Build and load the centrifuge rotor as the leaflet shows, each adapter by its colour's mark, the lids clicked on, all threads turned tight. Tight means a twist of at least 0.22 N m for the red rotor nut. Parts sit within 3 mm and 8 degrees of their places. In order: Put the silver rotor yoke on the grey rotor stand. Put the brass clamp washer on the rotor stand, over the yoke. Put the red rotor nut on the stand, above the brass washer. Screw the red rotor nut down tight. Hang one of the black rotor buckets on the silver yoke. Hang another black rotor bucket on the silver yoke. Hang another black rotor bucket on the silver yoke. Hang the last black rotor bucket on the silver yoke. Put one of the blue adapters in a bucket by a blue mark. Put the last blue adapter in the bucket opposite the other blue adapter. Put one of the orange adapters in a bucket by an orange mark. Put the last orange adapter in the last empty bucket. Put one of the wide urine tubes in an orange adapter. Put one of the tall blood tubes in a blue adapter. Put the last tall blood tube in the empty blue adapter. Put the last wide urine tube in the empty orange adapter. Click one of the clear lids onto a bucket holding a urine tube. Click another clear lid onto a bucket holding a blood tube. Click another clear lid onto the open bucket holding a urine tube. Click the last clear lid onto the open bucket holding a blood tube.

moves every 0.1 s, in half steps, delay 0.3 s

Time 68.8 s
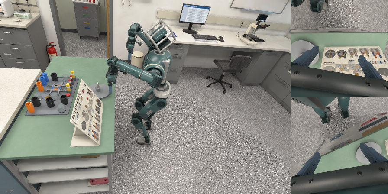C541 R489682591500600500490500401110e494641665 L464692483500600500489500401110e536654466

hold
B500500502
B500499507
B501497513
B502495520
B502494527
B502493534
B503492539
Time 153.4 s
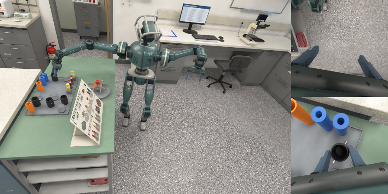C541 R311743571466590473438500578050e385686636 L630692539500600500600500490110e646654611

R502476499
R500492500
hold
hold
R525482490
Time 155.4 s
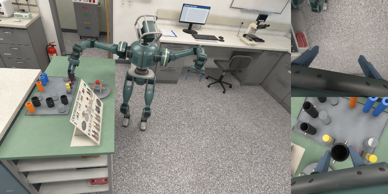C541 R364715550468590469431500572050e386684640 L630692539500600500600500490110e646654611

R596510458499496498500
R595510461499494498500
R594510462500494500500
R594510462500494500500e508508426 Le499500498
R592510463500494500500
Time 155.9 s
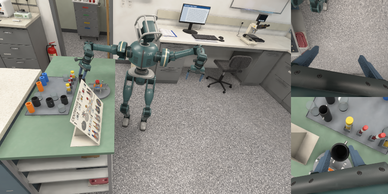C541 R390717539470590468428500569050e385687626 L630692539500600500600500490110e646654611

R584508465500496500500
R566514474500496500500
R541516483
R521510492
hold
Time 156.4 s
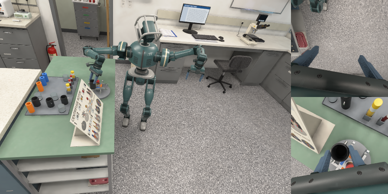C541 R416720529471590467424500565050e387690606 L630692539500600500600500490110e646654611

hold
hold
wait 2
R498498501
hold
hold
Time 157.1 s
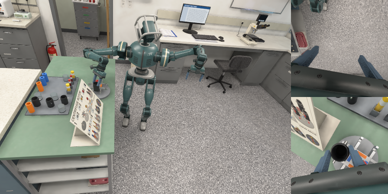C541 R421723527472590467424500565050e389691601 L630692539500600500600500490110e646654611

hold
R502500499499496498500
R503504498497494499500
R503508498
R503514501
R501522502
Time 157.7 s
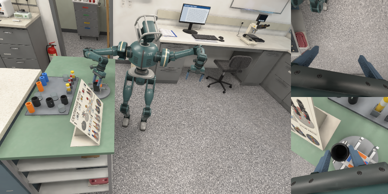C541 R421723527473590466422501563050e389691602 L630692539500600500600500490110e646654611

R498528501
R498536501
R500542500
R500544500
R500540500
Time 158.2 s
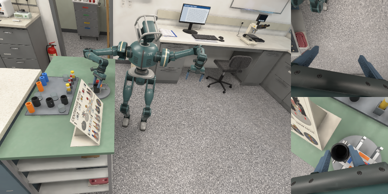C541 R422728527473590465422501563050e389692603 L630692539500600500600500490110e646654611

R501532502
R501520502
R501510502
hold
R500502500502498499500
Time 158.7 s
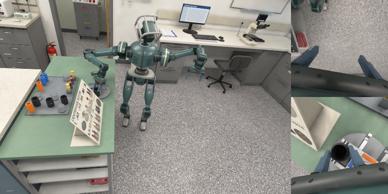C541 R422738527473589464422501563050e388695604 L630692539500600500600500490110e646654611

hold
R500504500502498499512
hold
hold
hold
R497496502
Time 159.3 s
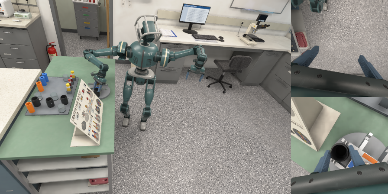C541 R422740527473590465422501563055e388696604 L630692539500600500600500490110e646654611

R492478502
R482460501
R453466502502498499500
R420484502505496497503
R407496491505496497500
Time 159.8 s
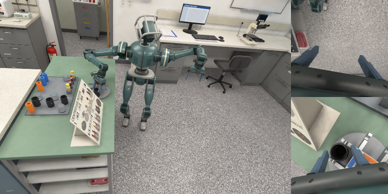C541 R421737527473590465422501563062e388694605 L630692539500600500600500490110e646654611

R404498477505496497500
R408498465503496498500
R412498459503496498500e503496485
R414500450503496498500e507498468
R415498445
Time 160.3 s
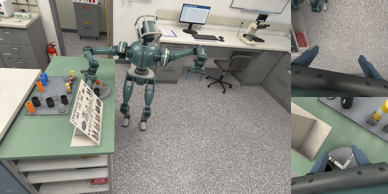C541 R401733525477592468420501560065e386692612 L630692539500600500600500490110e646654611

R420500442502498499500
R426498439502498499500
R429498437503498501500
R435500438503498501500
R451506452
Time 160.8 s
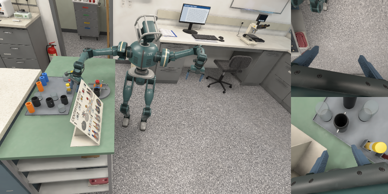C541 R377733511480593470418501558065e389692602 L630692539500600500600500490110e646654611

R468512468
R486508483
hold
hold
R500500500
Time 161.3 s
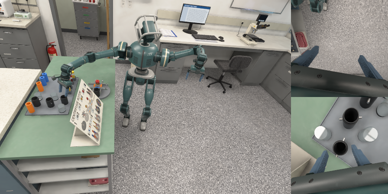C541 R362734497482594472418501557065e398692583 L630692539500600500600500490110e646654611

R500502500500498500500
R500506500500492500500
R502510499500486500500
R502514499500482500500
R502518499500480500500
